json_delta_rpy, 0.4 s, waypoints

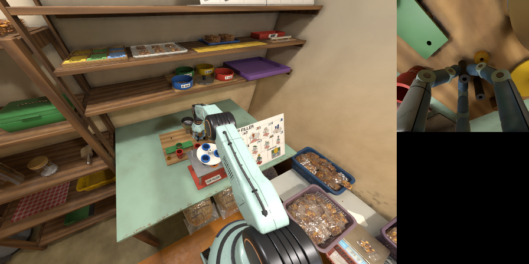R 675 -106 848, 0 1 -100, 35 -94 -1, 12, tips 0 -12 146, 13 8 146, -13 8 146. Base. Head -24 44. Camera 43 176 1576, 65 -30 -70, -41 -91 0

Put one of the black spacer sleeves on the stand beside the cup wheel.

{"arm": {"position": {"x": 0.0, "y": 0.1, "z": 2.6}, "grip": 0.00, "thumb": {"thumb_x": 0.0, "thumb_y": 12.3, "thumb_z": -6.5}, "index": {"index_x": -14.3, "index_y": -8.7, "index_z": -8.5}, "middle": {"middle_x": 14.5, "middle_y": -9.0, "middle_z": -8.7}}, "head": {"pan": 0.1, "tilt": 0.0}}
